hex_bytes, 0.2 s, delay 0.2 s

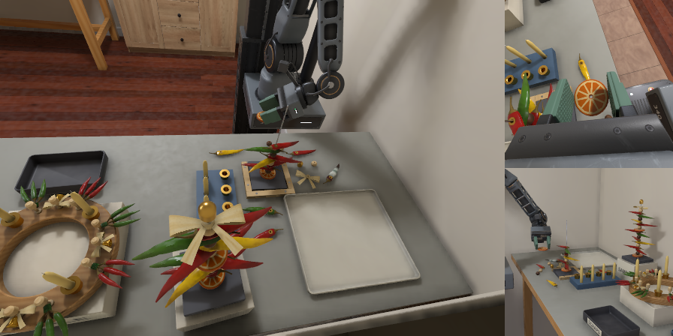R 94 427 549, -83 55 -3, -3 1 100, 48. Base. Camera 1392, 10 78 61, 99 -13 0

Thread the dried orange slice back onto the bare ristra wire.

9886D769B8B680678B823800800800
